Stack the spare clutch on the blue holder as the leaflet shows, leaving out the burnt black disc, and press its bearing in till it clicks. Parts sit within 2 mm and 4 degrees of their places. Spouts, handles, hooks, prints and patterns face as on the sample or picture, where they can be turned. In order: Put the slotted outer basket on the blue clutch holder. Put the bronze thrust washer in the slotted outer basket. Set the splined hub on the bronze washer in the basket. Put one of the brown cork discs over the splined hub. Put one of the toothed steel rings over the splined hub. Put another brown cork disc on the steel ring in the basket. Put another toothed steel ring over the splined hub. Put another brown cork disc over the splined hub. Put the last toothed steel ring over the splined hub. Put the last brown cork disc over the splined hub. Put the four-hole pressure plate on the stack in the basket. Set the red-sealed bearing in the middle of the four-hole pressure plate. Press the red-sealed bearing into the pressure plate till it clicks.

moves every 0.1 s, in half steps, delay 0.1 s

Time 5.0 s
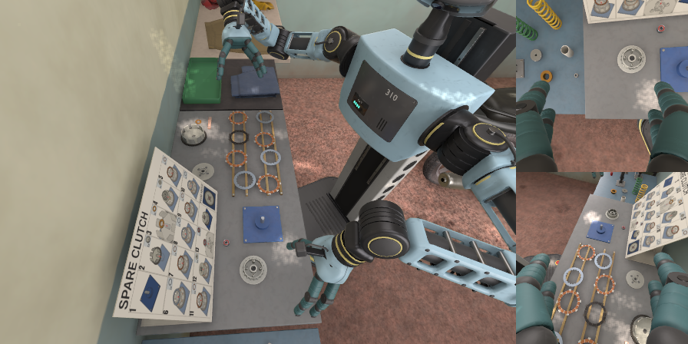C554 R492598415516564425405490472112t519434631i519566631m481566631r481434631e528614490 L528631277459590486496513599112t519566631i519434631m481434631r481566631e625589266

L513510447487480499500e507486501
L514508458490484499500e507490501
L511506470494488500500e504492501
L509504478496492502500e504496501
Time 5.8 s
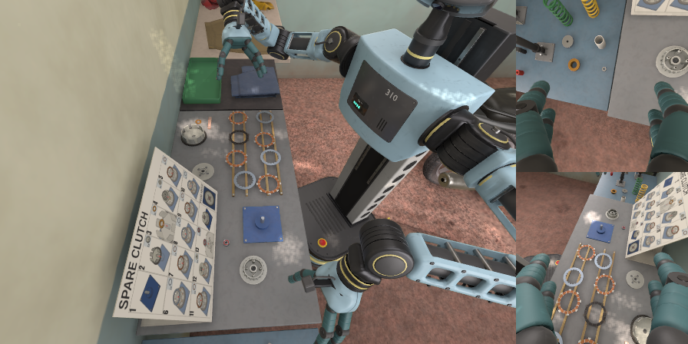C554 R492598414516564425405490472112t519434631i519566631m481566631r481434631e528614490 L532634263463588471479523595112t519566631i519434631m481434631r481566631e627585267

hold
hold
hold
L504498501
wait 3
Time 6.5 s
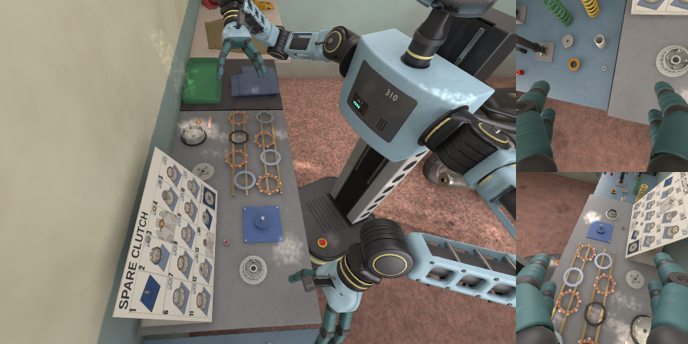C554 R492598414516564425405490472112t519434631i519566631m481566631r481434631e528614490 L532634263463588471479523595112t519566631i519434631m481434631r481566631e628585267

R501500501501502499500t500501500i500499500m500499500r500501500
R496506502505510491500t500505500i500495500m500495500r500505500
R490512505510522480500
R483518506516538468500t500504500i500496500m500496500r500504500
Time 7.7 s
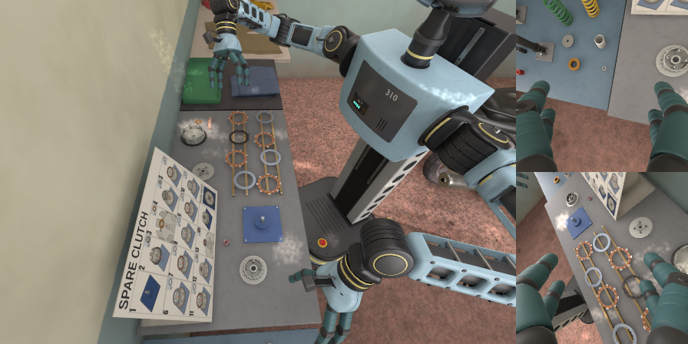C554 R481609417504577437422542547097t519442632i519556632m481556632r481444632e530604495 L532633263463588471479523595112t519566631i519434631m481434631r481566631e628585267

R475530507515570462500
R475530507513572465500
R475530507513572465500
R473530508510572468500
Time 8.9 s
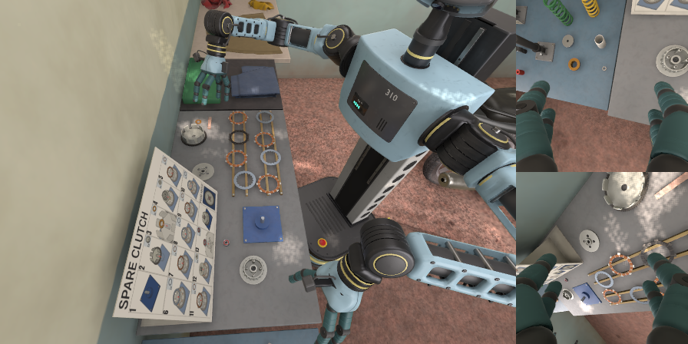C554 R465627422483590460557542570101t519442631i519558631m481558631r481442631e527604493 L532633263463588471479523595112t519566631i519434631m481434631r481566631e628585267

R473534505496578480500
R475534507496580483500
R475534507494580486500
R473534508492580488500
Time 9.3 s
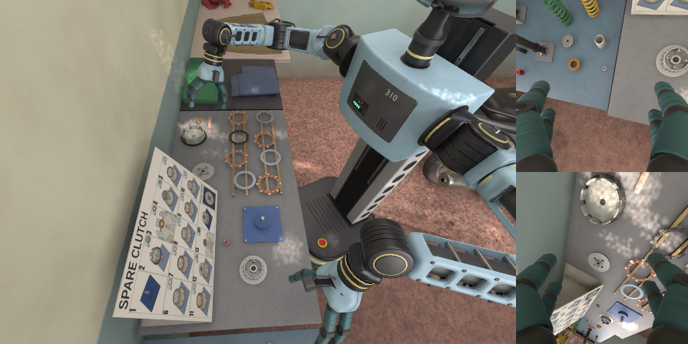C554 R459633423475592469588535532101t519442631i519558631m481558631r481442631e526606491 L532634263463588471479523595112t519566631i519434631m481434631r481566631e628585267

R473536508491580489500
R472538507490580491500
R473540505488578492500
R473540505486578495500
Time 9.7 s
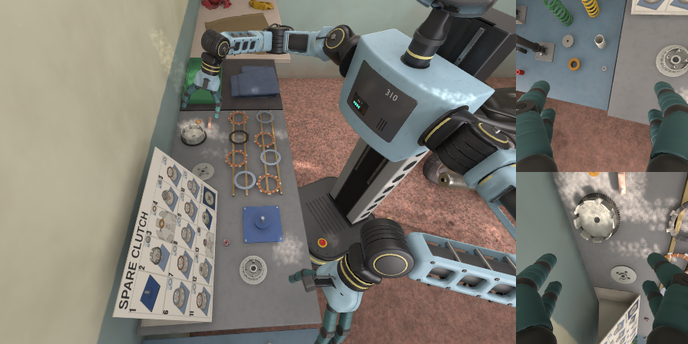C554 R454640424468592477594528483101t519442631i519558631m481558631r481442631e524609489 L532633263463588471479523595112t519566631i519434631m481434631r481566631e628585267

R473542508486580498500
R473544508484580499500e498534479
R475546507483578501500
R476546505482572502500
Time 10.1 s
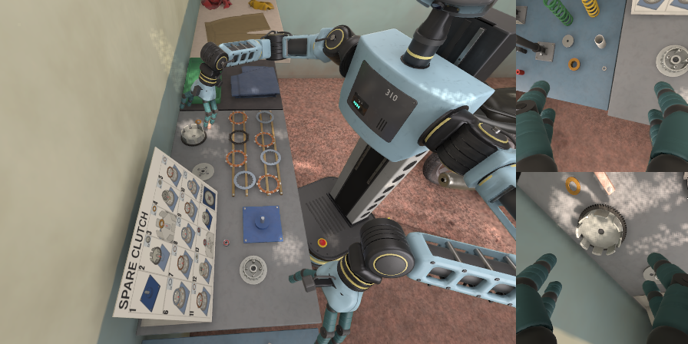C554 R448648426461591486575523437101t519442631i519558631m481558631r481442631e524614486 L532633263463588471479523595112t519566631i519434631m481434631r481566631e628585267

R479544505483564504500
R483536506486552503500
R487528505489540503500
R493516502493522502500
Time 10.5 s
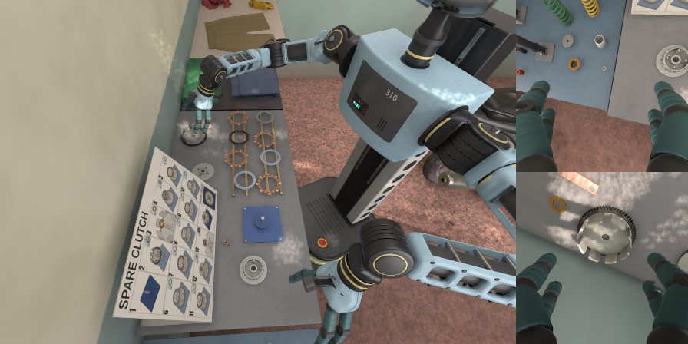C554 R444656427456589493545516412101t519442631i519558631m481558631r481442631e524619482 L532634263463588471479523595112t519566631i519434631m481434631r481566631e628585267

hold
R501500501500502500500
hold
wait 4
R503498503
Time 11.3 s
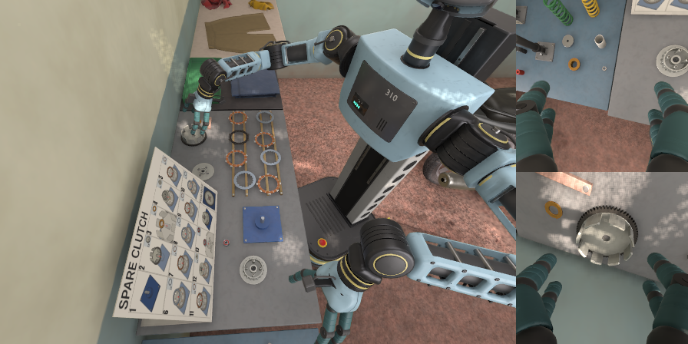C554 R444658427455589495539514409101t519442631i519558631m481558631r481442631e524621481 L532634263463588471479523595112t519566631i519434631m481434631r481566631e628585267

hold
hold
hold
R497506500501500490500
R494516500503500479500
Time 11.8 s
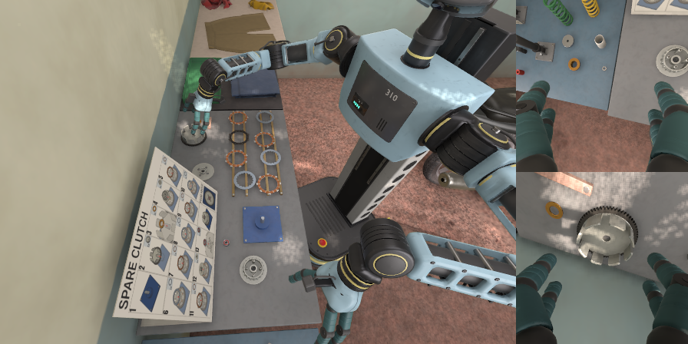C554 R444658427455589495539514409101t519442631i519558631m481558631r481442631e524621481 L532633263463588471479523595112t519566631i519434631m481434631r481566631e628585267

R490524499503502467500
R489528498504502463500
R489530498504502460500
R489532498505500459500
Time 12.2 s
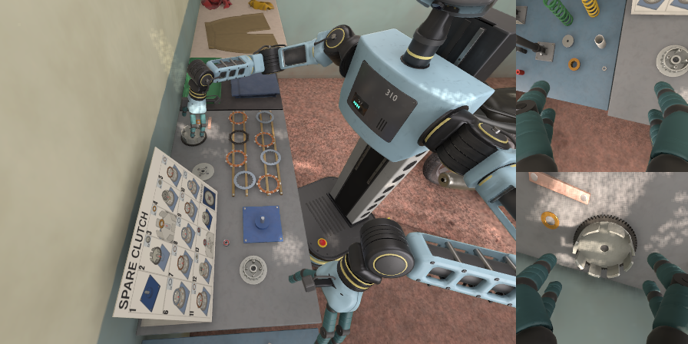C554 R442662427474597497540508409101t519442631i519558631m481558631r481442631e519621474 L532634263463588471479523595112t519566631i519434631m481434631r481566631e628585267

R490534499505500462500
R491536498506500467500
R496536499503500479500
R500532500
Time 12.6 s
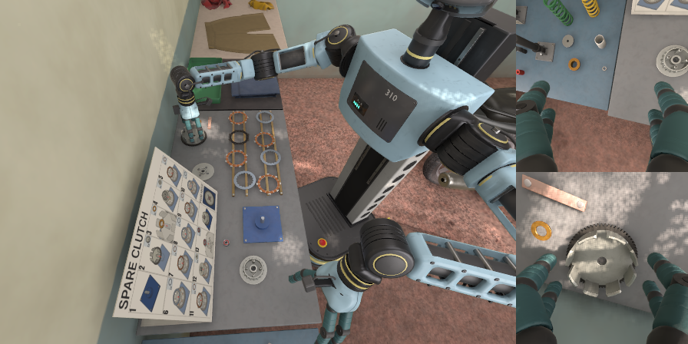C554 R440669427498600499541500409101t519442631i519558631m481558631r481442631e512619460 L532634263463588471479523595112t519566631i519434631m481434631r481566631e628585267

R501520501
R503510503
hold
hold
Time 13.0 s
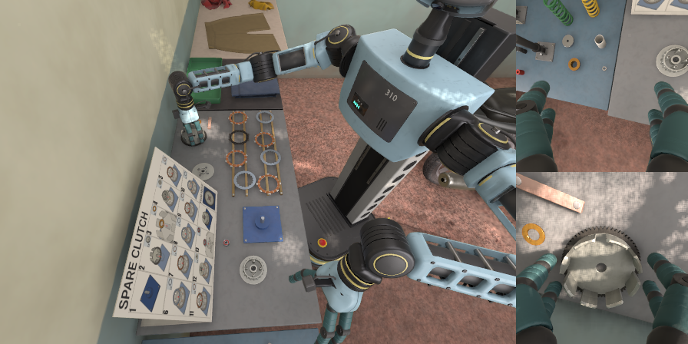C554 R440673427500600500541500409101t519442631i519558631m481558631r481442631e511619456 L532633263463588471479523595112t519566631i519434631m481434631r481566631e628585267

hold
Rt500510500i500495500m500495500r500505500
hold
Rt500504499i500495500m500495500r500505500
Rt500503499i500495500m500495500r500505500
Rt500502500i500495500m500495500r500505500
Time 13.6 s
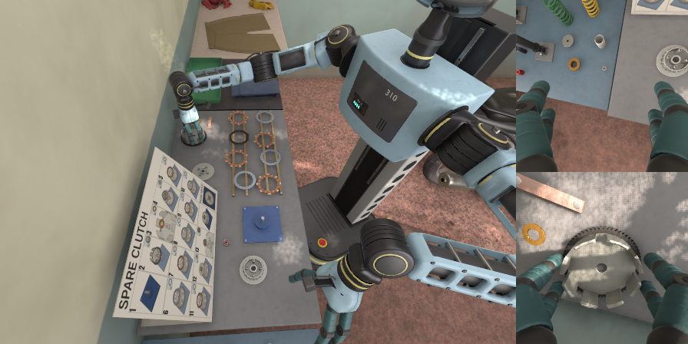C554 R440673427500600500541500409088t519450631i519554631m481554631r481446631e511619457 L532634263463588471479523595112t519566631i519434631m481434631r481566631e628585267

Rt500503501i500495501m500495501r500505501
Rt500508501i500488501m500488501r500512501
Rt500513500i500482501m500482501r500518501
Rt500515500i500480500m500479500r500521500
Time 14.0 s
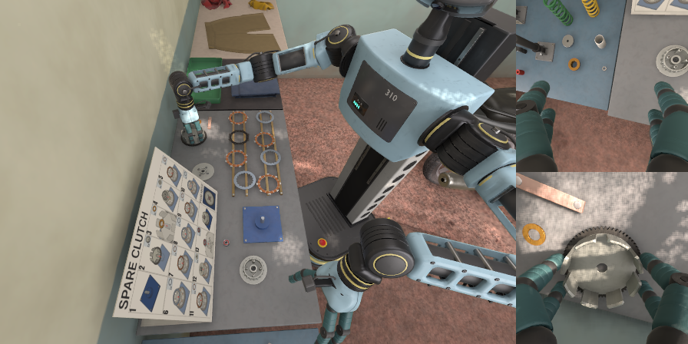C554 R440673427500600500541500409080t519452631i519548632m481549631r481451631e511619457 L532634263463588471479523595112t519566631i519434631m481434631r481566631e628585267

Rt500512500i500483500m500481500r500518500
Rt500509500i500487500m500486500r500513500
Rt500506500i500491500m500490500r500509500
Rt500504500i500494500m500493500r500506500
Rt499503500i500496500m500495500r500504500
R504490498t499502500i500498500m500497500r500502500
R508472491t500501500i500499500m500498500r500502500
R517454478499498507500r500501500
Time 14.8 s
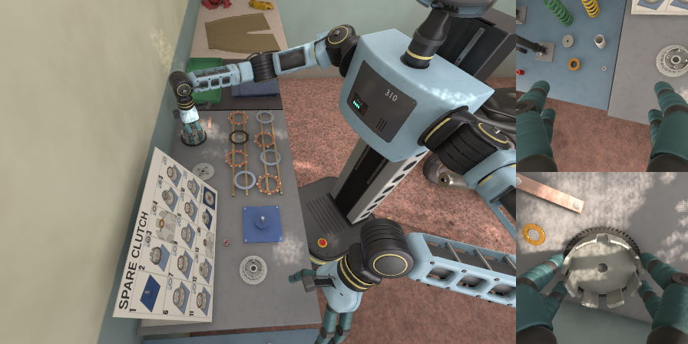C554 R440673427500600500541500409080t518453631i519549631m481550631r481451631e511619457 L532634263463588471479523595112t519566631i519434631m481434631r481566631e628585267

R532444459497494519500
R550446442494492530500i500497501m500496501r500503501
R560456431490490537500t500503500i500495500m500494500r500505500
R566470422488490540500t500498500i500501500m500501500r500500499
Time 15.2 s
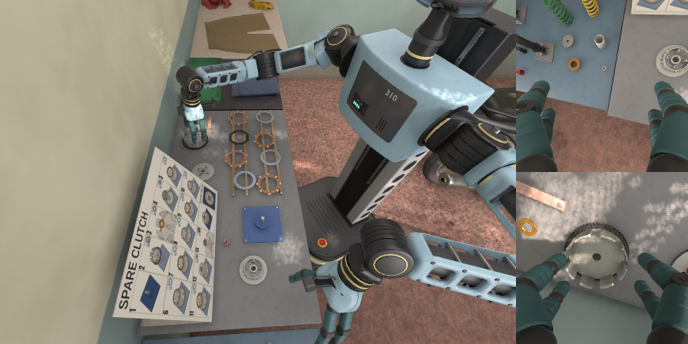C554 R446663419487599498544504410077t519454631i519547632m481547631r481453632e514621463 L532633263463588471479523595112t519566631i519434631m481434631r481566631e628585267

R568480416485488538500i500502499r500499499
R551488438487492526500m500503500r500498500
hold
hold
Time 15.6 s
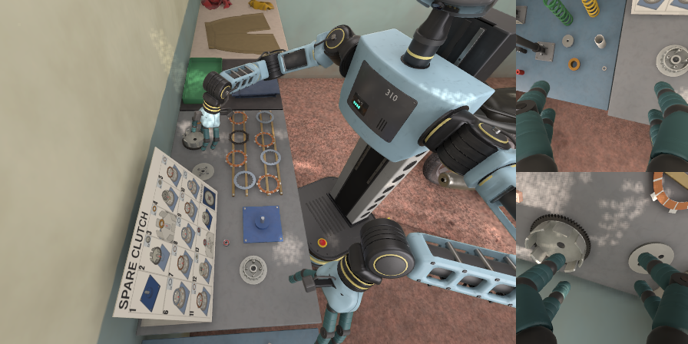C554 R456659406466594490548508412080t519452631i519548631m481548631r481452631e519625470 L532634263463588471479523595112t519566631i519434631m481434631r481566631e628585267

R500500500
R501498501500500500500t500498500i500503500m500503500r500497500
R496494510500502503500t500490500i500510500m500510500r500490500
R488488525500504506500r500490500
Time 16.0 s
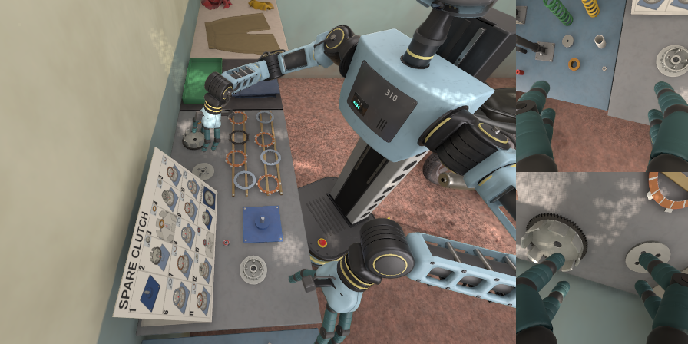C554 R456659405466593489548507412083t519450631i519550631m481550631r481451631e520625470 L532634263463588471479523595112t519566631i519434631m481434631r481566631e628585267

R479482543500506508500
R472478558499508510500
R468480562501508511500
R468484562501508511500
